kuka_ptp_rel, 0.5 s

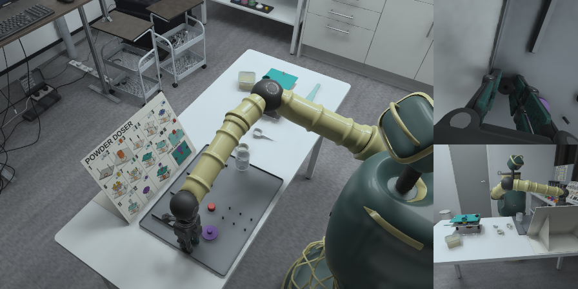R joints 110 -9 79 88 -69 -77 91, 568 365 26, 0 0 -100, 2 -100 0, 26. Torso joints 386. Base. Camera 160 798 1185, 37 -55 -75, -84 -55 -1

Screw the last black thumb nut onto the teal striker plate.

PTP_REL {A1 1.24, A2 0.49, A3 0.62, A4 -0.03, A5 1.22, A6 -0.72, A7 -0.53}
GRIP(17.6)
